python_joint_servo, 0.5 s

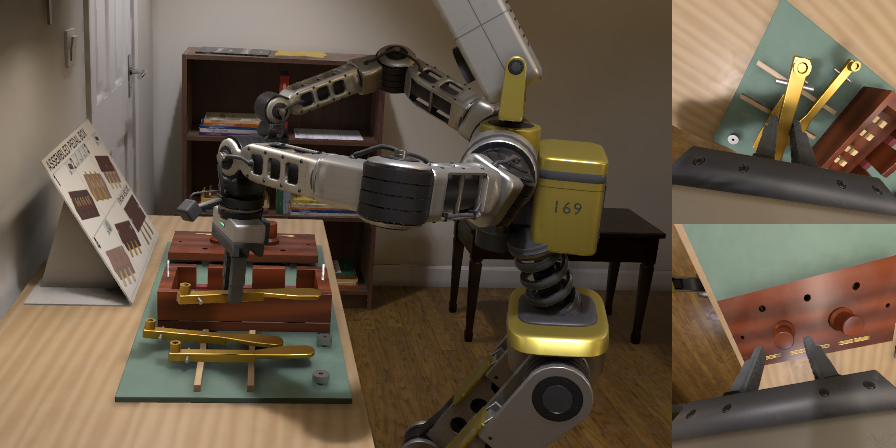R joints 115 29 -125 82 -64 73 -65, 516 -181 119, 0 0 -100, 96 29 0, 54. L joints 116 69 -114 107 95 -86 -107, 421 345 133, 6 4 -100, 59 -81 0, 18. Torso joints 349. Base. Camera 27 1531 614, 19 -94 -28, -98 -21 5
right.servo_j([2.008, 0.507, -2.187, 1.428, -1.120, 1.269, -1.132])
right.gripper.move(0.054)
left.servo_j([2.029, 1.197, -1.996, 1.875, 1.661, -1.505, -1.872])
left.gripper.move(0.018)
torso.move(0.349)
base.move(0.000, 0.000, 0.000)

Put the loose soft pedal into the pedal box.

right.servo_j([2.009, 0.509, -2.186, 1.429, -1.120, 1.270, -1.132])
left.servo_j([2.051, 0.931, -1.980, 1.957, 1.791, -1.471, -1.011])
left.gripper.move(0.000)
